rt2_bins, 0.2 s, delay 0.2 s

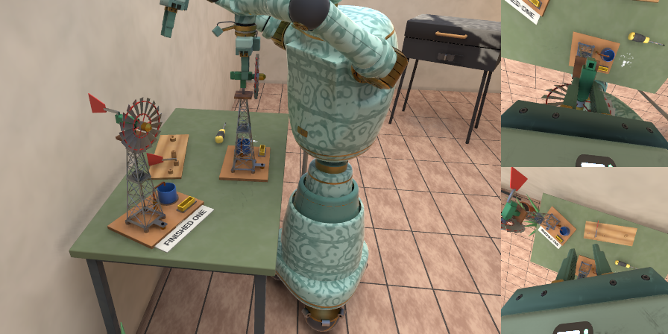R 553 -192 477, 33 6 -94, -7 -99 -9, 31. L 353 -58 355, 0 0 -100, -56 -83 0, 21. Base. Camera 917 1000 729, -42 -75 -51, -88 48 0

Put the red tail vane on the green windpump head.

0 128 128 128 128 128 128 184 128 128 127 128 128 128 255 128 128 128
